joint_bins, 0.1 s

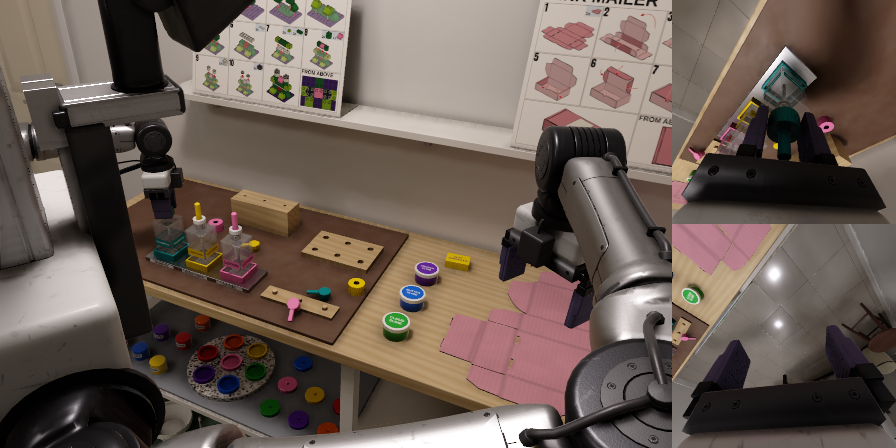R joints 109 36 -93 89 105 -98 54, 560 -187 327, 0 0 -100, 0 -100 0, 94. L joints 88 109 -94 115 88 -84 161, 272 596 143, 1 0 -100, 43 90 0, 38. Torso joints 340. Base. Camera 70 -513 728, 44 74 -51, 87 -50 1

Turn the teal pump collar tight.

128 128 128 128 128 128 128 255 128 128 128 128 128 128 128 95 128 128 128 128
